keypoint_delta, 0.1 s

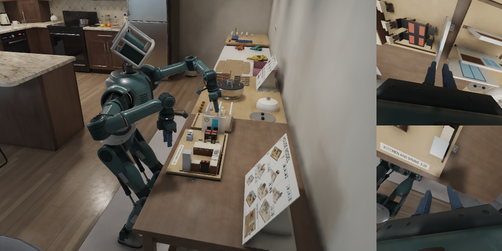R -87 667 1129, 0 100 1, 43 1 -90, 39. L 181 673 1524, 24 97 -6, 18 1 98, 16. Base. Camera 855, 1 46 89, 100 -1 0

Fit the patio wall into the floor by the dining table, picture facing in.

R500500500 L523474535481504494497499494
